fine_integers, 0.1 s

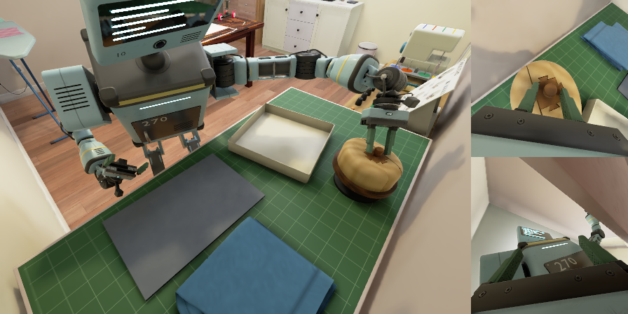R 187 -183 834, 44 57 69, 4 75 -66, 110. L 610 539 961, 54 -38 -75, -56 -83 2, 42. Base. Camera 856 -59 1416, -64 30 -71, 43 90 -1
18657,-18274,83356,-6933,4234,-2033,11000,60963,53925,96093,26318,-7909,9783,4188,0,0,0

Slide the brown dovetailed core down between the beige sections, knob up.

18654,-18278,83352,-6929,4235,-2032,11000,60963,53934,96604,26321,-7923,9781,4188,12,-27,-1
